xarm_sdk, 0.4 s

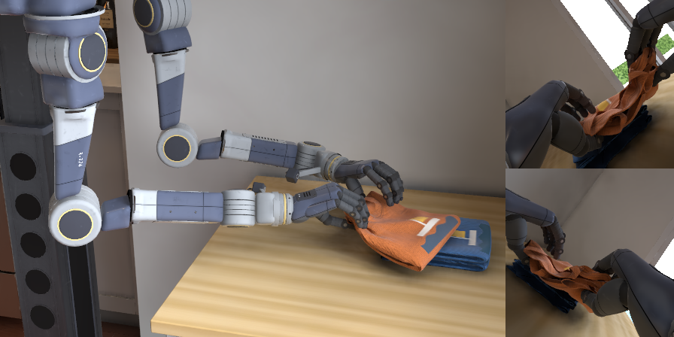R 541 18 80, 73 25 -64, 61 20 77, 6, tips 15 40 123, 20 62 125, 4 61 125, -13 57 122, -28 58 109. L 585 127 73, 66 -43 -62, -52 34 -79, 33, tips 15 -22 124, 21 -69 125, 4 -71 125, -13 -69 122, -27 -72 109. Base. Camera 700 -1314 707, -25 90 -36, 97 26 -1
right.set_servo_cartesian([541.5, 17.5, 80.3, 129.8, -0.2, 108.7])
right.set_gripper_position(51)
right.move_thumb(15.1, 40.4, 122.7)
right.move_index(20.1, 61.7, 125.1)
right.move_middle(4.0, 60.7, 125.1)
right.move_ring(-13.0, 57.2, 121.9)
right.move_little(-28.0, 58.0, 109.2)
left.set_servo_cartesian([585.5, 126.8, 73.4, -128.1, -0.2, -123.2])
left.set_gripper_position(291)
left.move_thumb(15.4, -22.2, 124.2)
left.move_index(21.1, -69.0, 125.5)
left.move_middle(4.3, -71.1, 124.9)
left.move_ring(-12.7, -68.8, 121.9)
left.move_little(-27.0, -71.6, 109.1)
base.move(0.0, 0.0, 0.0)

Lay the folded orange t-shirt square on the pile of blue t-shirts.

right.set_servo_cartesian([541.4, 17.7, 80.1, 129.8, -0.2, 108.7])
right.set_gripper_position(0)
right.move_thumb(18.3, 63.9, 111.4)
right.move_index(19.8, 46.8, 119.9)
right.move_middle(4.8, 53.0, 122.0)
right.move_ring(-12.8, 55.8, 121.3)
right.move_little(-27.9, 58.5, 109.2)
left.set_servo_cartesian([583.2, 128.1, 69.1, -128.1, -0.2, -123.2])
left.set_gripper_position(180)
left.move_thumb(15.5, -28.0, 124.2)
left.move_index(21.1, -59.9, 125.5)
left.move_middle(4.3, -64.6, 124.9)
left.move_ring(-12.7, -59.0, 122.0)
left.move_little(-28.0, -63.5, 109.1)
base.move(-0.1, -0.1, 0.0)
